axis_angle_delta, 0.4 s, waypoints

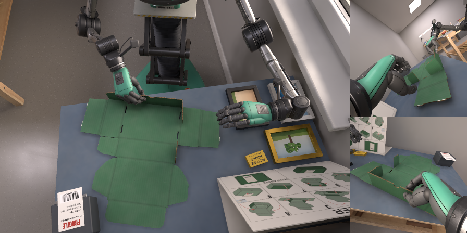R 495 -42 892, 6 50 -87, 99 6 10, 0, tips 18 38 122, 21 50 124, 8 49 124, -12 47 121, -27 49 110. L 577 262 944, 13 -70 -71, -13 69 -71, 56, tips 15 -12 124, 21 -82 126, 4 -82 125, -12 -82 122, -28 -84 110. Base. Camera 881 112 1626, -40 -3 -92, -8 100 0

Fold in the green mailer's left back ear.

right position: 0.6 0.0 5.0; rotation: -0.67 0.65 -0.36 0.1; thumb: 0.3 3.6 -2.2; index: -0.2 -2.2 -1.3; middle: -0.3 -1.1 -0.6; ring: 0.1 -0.4 -0.2; little: 0.0 0.0 0.0
left position: -1.9 0.8 -6.6; rotation: -0.57 0.02 -0.82 1.0; gripper: 5.6; thumb: 0.0 0.0 0.0; index: 0.0 0.0 0.0; middle: 0.0 0.0 0.0; ring: 0.0 0.0 0.0; little: 0.0 0.0 0.0
base: 0.0 0.0 0.0
